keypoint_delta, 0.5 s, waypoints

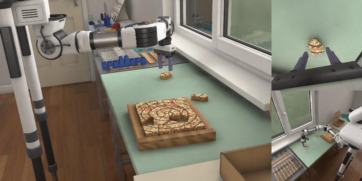R 119 487 1536, 0 100 0, -65 0 76, 60. Base. Camera 542, -3 37 93, 100 7 0

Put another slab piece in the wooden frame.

R501525499499501501499500501
